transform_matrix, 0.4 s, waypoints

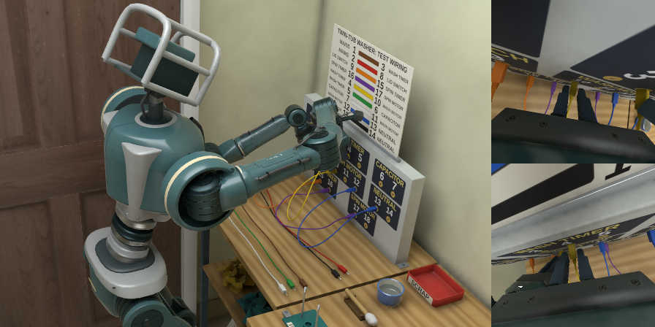R 646 14 219, 50 10 -86, -10 -98 -17, 17. L 653 83 136, 47 -34 -82, -10 -94 33, 17. Base. Camera -505 -1315 1149, 45 74 -49, 87 -49 5
right matrix: 0.858 -0.103 0.503 0.646 -0.175 -0.980 0.098 0.014 0.483 -0.172 -0.859 0.219; gripper: 0.017
left matrix: 0.879 -0.099 0.467 0.653 0.074 -0.938 -0.339 0.083 0.472 0.333 -0.817 0.136; gripper: 0.017
base: 0.000 0.000 0.000

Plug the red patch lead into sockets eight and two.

right matrix: 0.784 -0.384 0.488 0.573 -0.405 -0.912 -0.068 -0.040 0.471 -0.144 -0.870 0.236
left matrix: 0.599 0.095 0.795 0.594 0.367 -0.915 -0.168 0.137 0.712 0.392 -0.583 0.179
